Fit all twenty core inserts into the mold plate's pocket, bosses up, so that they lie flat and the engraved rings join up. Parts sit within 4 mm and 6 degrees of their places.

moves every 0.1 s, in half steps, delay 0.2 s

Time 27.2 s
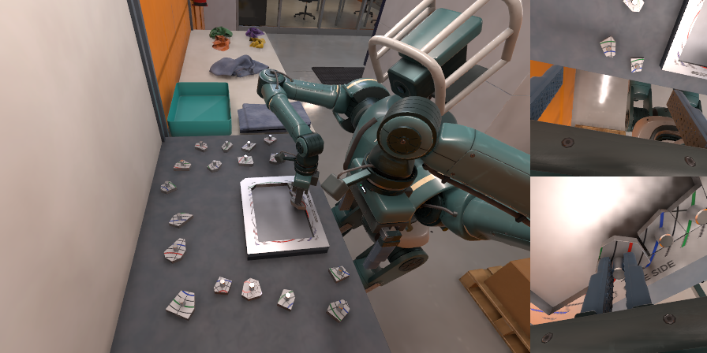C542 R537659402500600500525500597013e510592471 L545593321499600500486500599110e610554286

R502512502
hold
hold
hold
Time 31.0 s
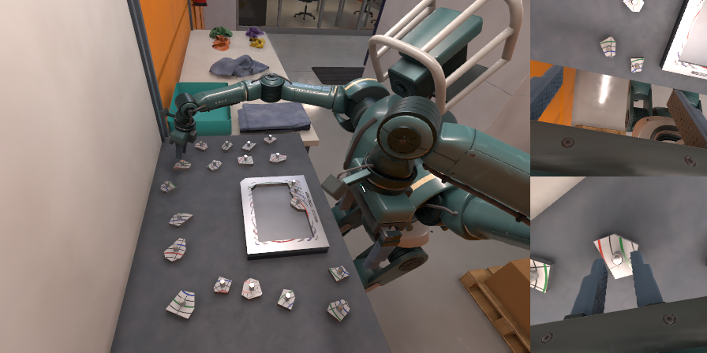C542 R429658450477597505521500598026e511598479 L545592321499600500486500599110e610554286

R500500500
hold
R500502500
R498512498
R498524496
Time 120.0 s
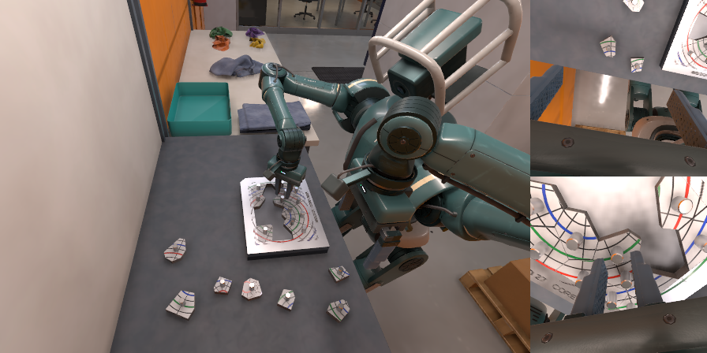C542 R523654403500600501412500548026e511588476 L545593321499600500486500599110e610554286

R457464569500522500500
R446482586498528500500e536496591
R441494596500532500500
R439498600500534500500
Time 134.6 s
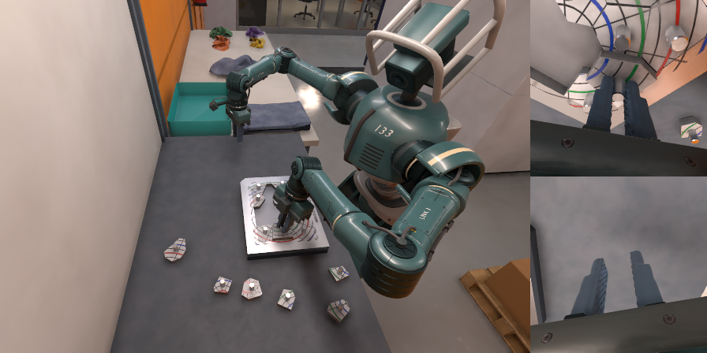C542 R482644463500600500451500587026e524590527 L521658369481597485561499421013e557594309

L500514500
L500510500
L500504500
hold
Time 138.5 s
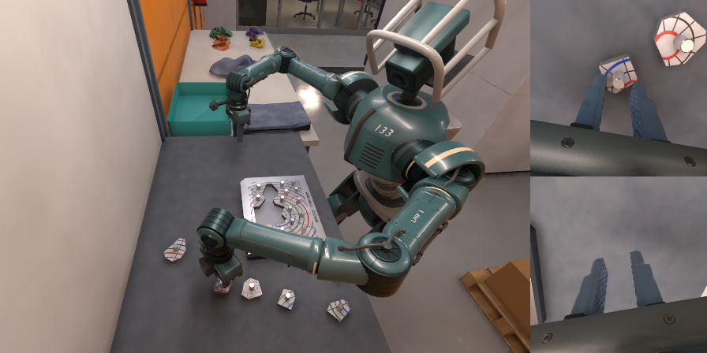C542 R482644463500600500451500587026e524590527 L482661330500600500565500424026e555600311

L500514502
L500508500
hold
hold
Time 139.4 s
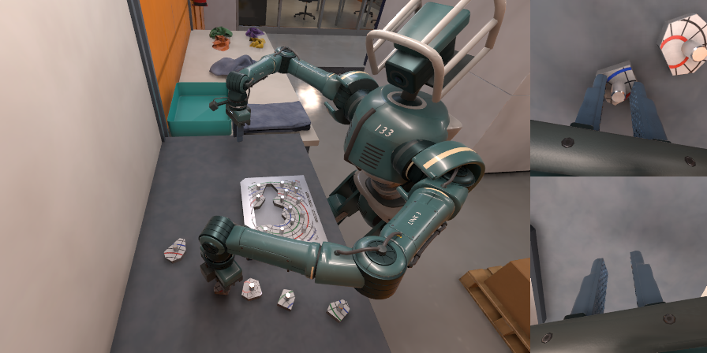C542 R482644463500600500451500587026e524590527 L482666330500600500565500424022e554602311

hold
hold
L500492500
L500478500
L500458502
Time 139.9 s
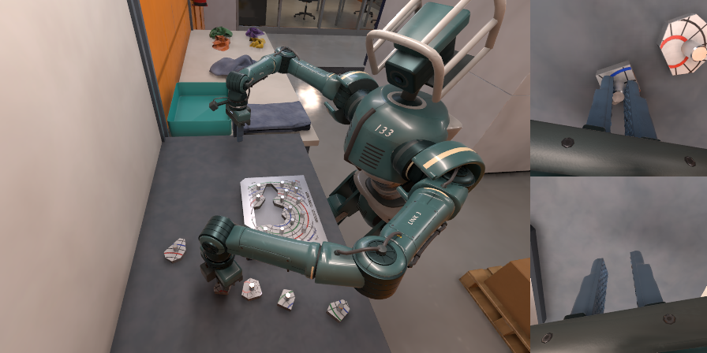C542 R482644463500600500451500587026e524590527 L483666330500600500565500424013e554602311

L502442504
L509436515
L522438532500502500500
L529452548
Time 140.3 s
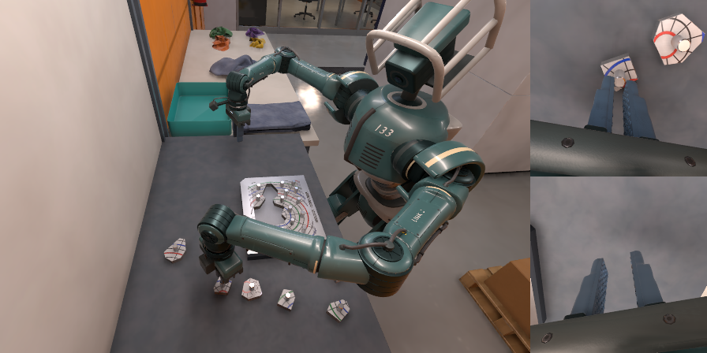C542 R482644463500600500451500587026e524590527 L483656331500600500565500424007e555598311

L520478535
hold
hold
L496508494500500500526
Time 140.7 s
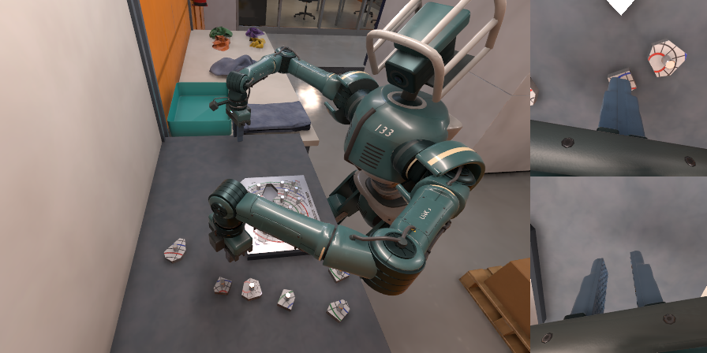C542 R482644463500600500451500587026e524590527 L487648338499600500564500423000e556594309

L493516485
L486532473
L480544465
L482540469500498498500
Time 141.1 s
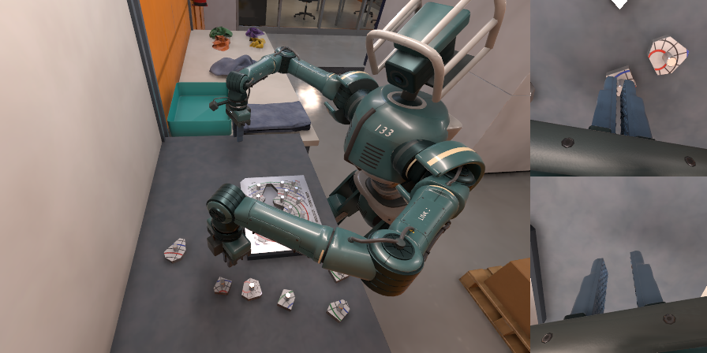C542 R482644463500600500450500587026e524590527 L486650336499600500564500423011e556595309

L487526479
L495514490
hold
hold
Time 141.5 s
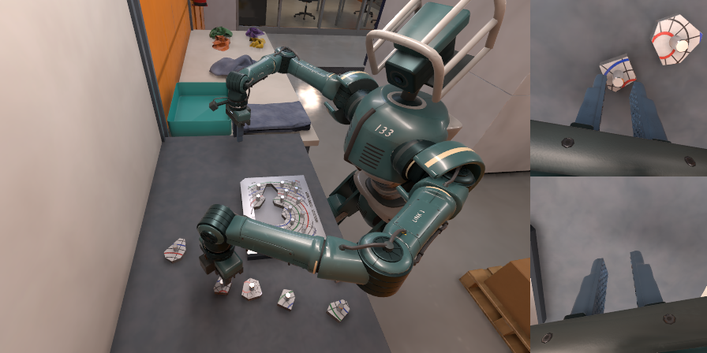C542 R482644463500600500451500587026e524590527 L483658330500600500565500424026e555599311

L500500500
L498502500
L498512500
L498524502
L500530502
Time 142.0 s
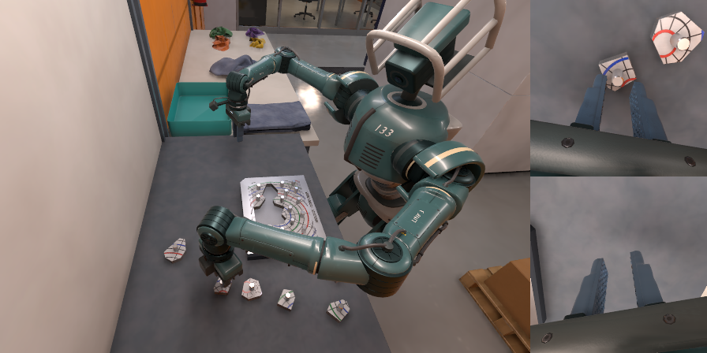C542 R482644463500600500451500587026e524590527 L483659330500600500565500424026e555599311

L500530500
L500524500
L500516500
hold
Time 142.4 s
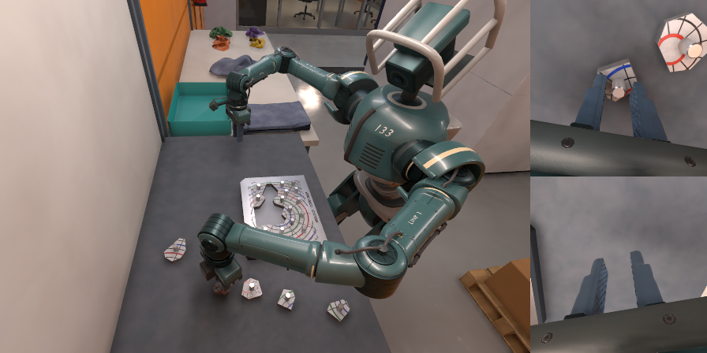C542 R482644463500600500451500587026e524590527 L483665330500600500565500424026e554602311

hold
hold
L500500500500500500474
hold
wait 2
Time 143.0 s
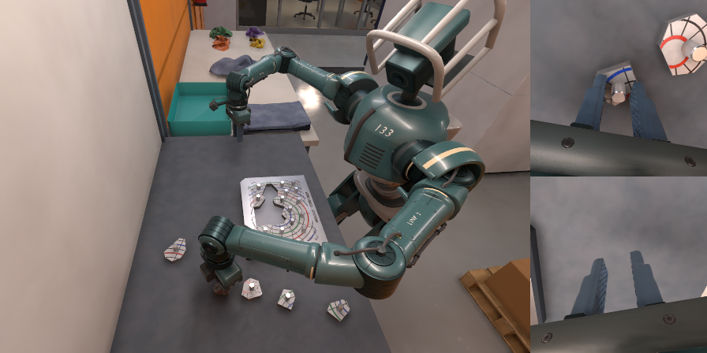C542 R482644463500600500451500587026e524590527 L483666330500600500565500424024e554603311

hold
hold
L500492500
L500478500
L500458502
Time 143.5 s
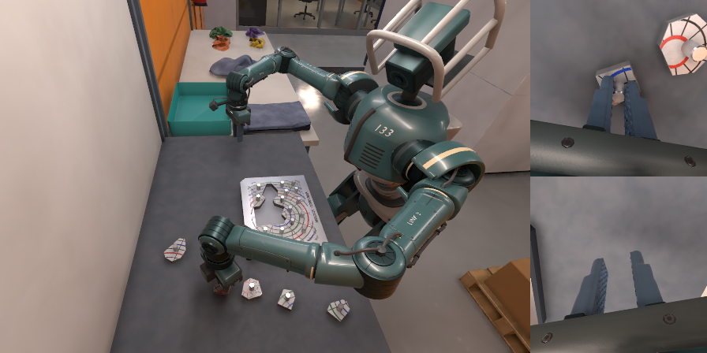C542 R482644463500600500451500587026e524590527 L483666330500600500565500424013e554603311

L502440504
L509432515
L520434533500502500500
L532448556
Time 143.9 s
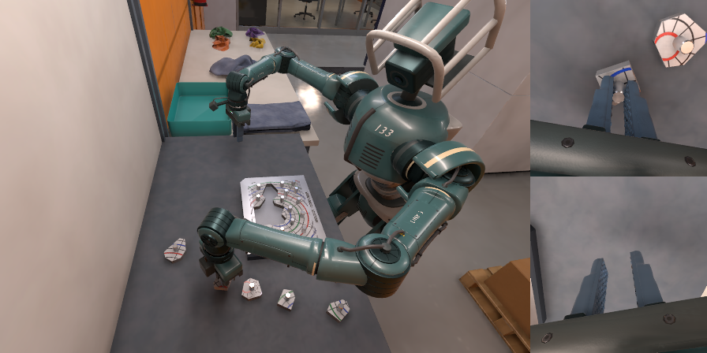C542 R482644463500600500451500587026e524590527 L483658330500600500565500424013e555599311

L547470577500502500500
L556488594500504500500
L559496602
L561498606502504498500
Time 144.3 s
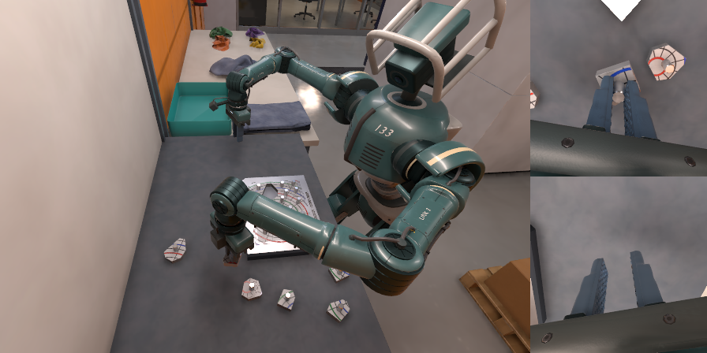C542 R482644463500600500451500587026e524590527 L490647342500600500564500423013e557594309

L563498607e483492519
L563500607502504500500e476486528
L563500607500504500500e472488534
L557498598
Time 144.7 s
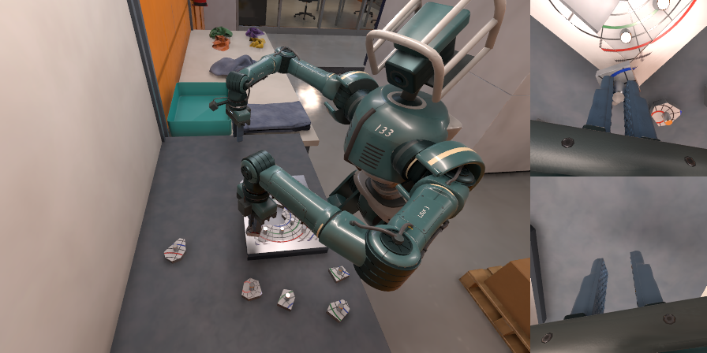C542 R482644463500600500451500587026e524590527 L503647365500600500562500421013e555593312

L548498586502502498500
L536504563
L525514540500502500500
L513524521500502500500
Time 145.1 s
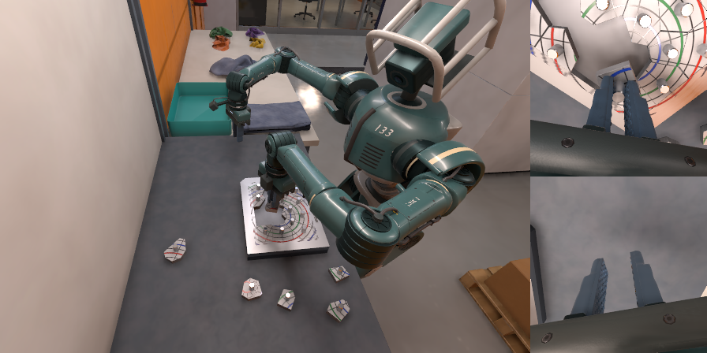C542 R482644463500600500451500587026e524590527 L515647387500600500560500420013e548591320

L505532510
L500532502
L500526500
L500516500
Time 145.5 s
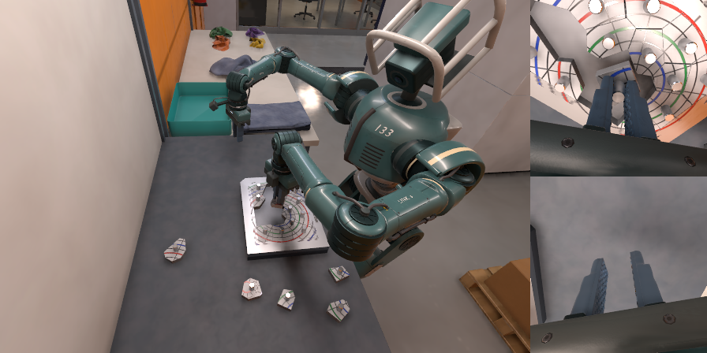C542 R482644463500600500450500587026e524590527 L518652393500600500559500419013e545593323

hold
hold
hold
L500502500
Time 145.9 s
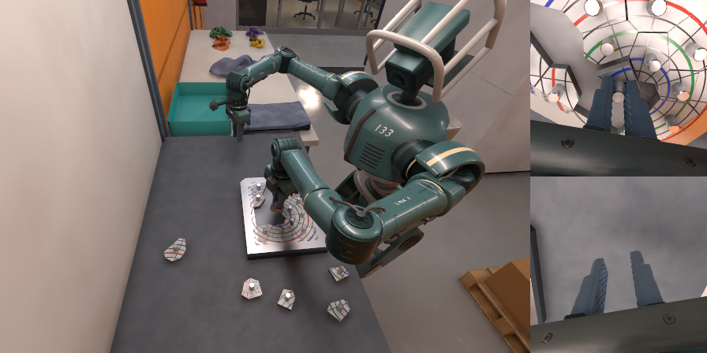C542 R482644463500600500450500587026e524590527 L518656393500600500559500419013e545595323

L500506502
L500508502
L500510500
L500514500
L502516502
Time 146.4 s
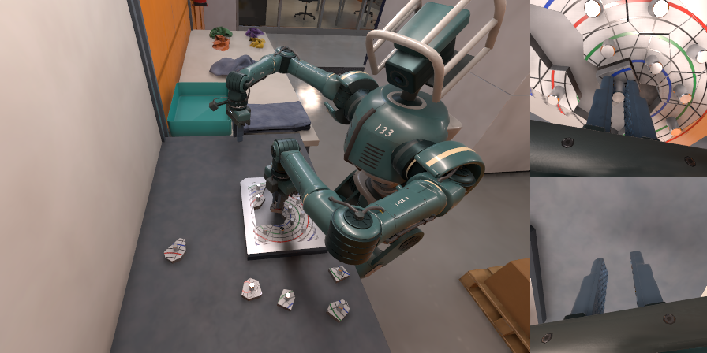C542 R482644463500600500451500587026e524590527 L518657393500600500559500419013e545596324

L504514502
L502510502
L500506500
hold
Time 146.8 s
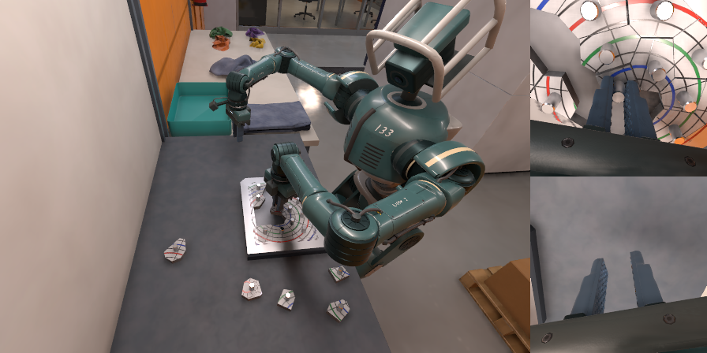C542 R482644463500600500451500587026e524590527 L519661393500600500559500419013e545598324

hold
L500502500500498500513
hold
hold
hold
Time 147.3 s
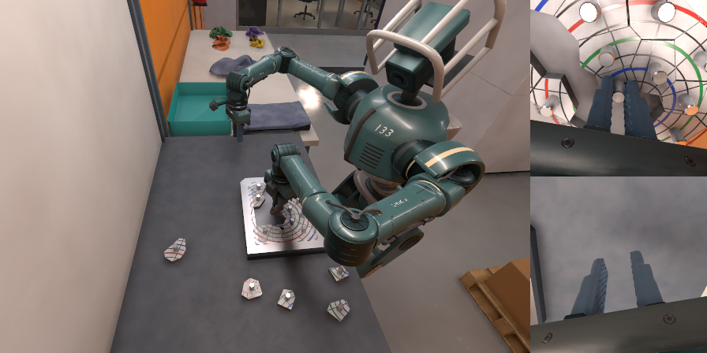C542 R482644463500600500451500587026e524590527 L519662393500600500559500420016e545598324

hold
hold
L500486498
L500472498
L496458498500502500500
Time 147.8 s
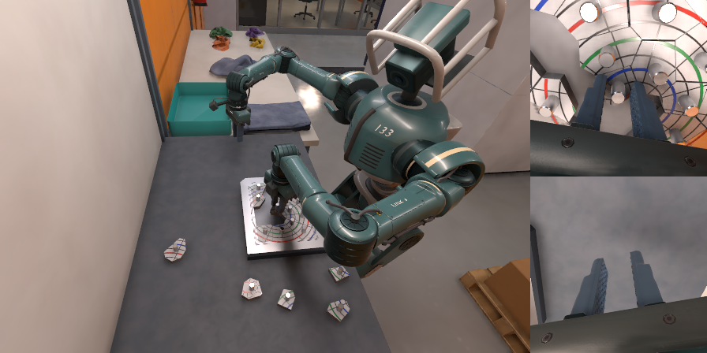C542 R482644463500600500451500587026e524590527 L519662393500600500560500420026e545598324

L490452495500502502500
L471456486498504504500
L452468475496510506500
L430484463493514510500
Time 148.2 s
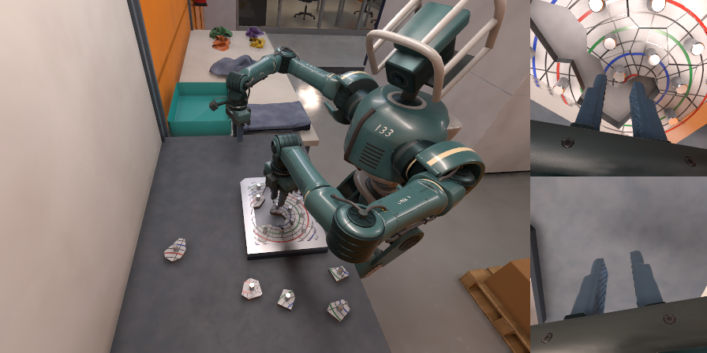C542 R482644463500600500450500587026e524590527 L517652392499600500559501419026e545594323

L411494454491516513500
L399500447491518515500
L396500445491518517500
L396500445491518517500
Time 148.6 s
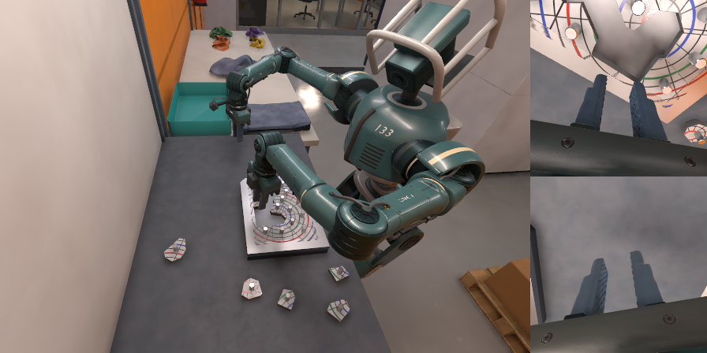C542 R482644463500600500451500587026e524590527 L500648383491599495549500413026e546592323

L397500447493518518500
L395500447495520520500
L395500447495520520500
L393500447493518520500
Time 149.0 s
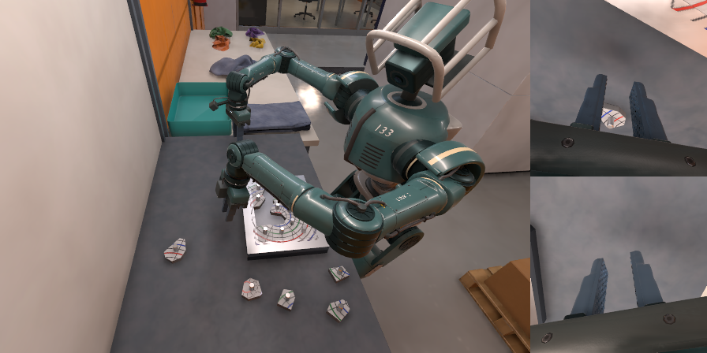C542 R482644463500600500451500587026e524590527 L478648371478597491537500407026e545592325

L397502449495518518500
L413512456497516516500
L430522465497512514500
L452530477497508512500
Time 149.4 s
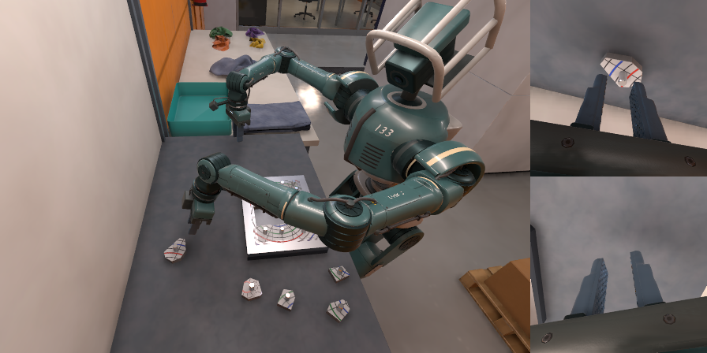C542 R482644463500600500451500587026e524590527 L456649359465593492524500403026e542595329

L471534488499506508500
L486530495
L496520500
L500510502
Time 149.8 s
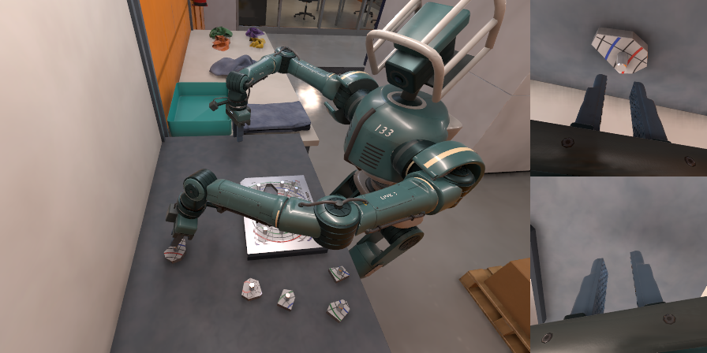C542 R482644463500600500451500587026e524590527 L446655354459591493518500402026e540600334

hold
hold
hold
L500514500
L498526498
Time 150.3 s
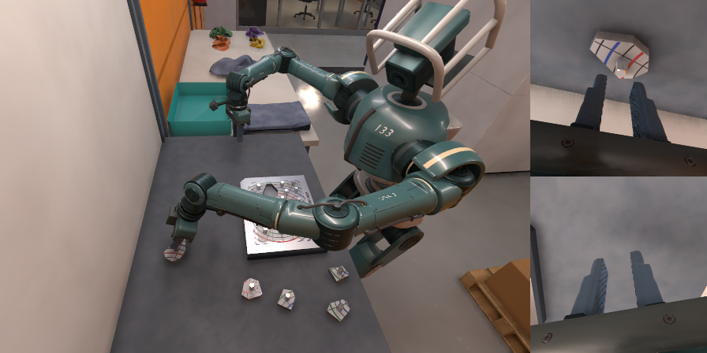C542 R482644463500600500451500587026e524590527 L446657354458591493518500402026e540602334

L498532500
L498530500
L500524500
L500514500
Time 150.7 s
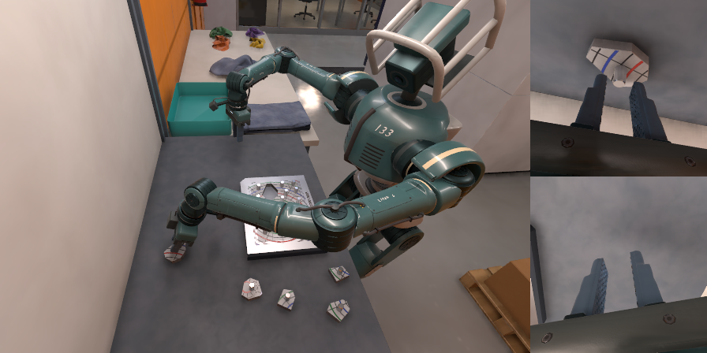C542 R482644463500600500451500587026e524590527 L446662354458591493518500402026e540604335

L500506500
hold
hold
L500500500500500500474
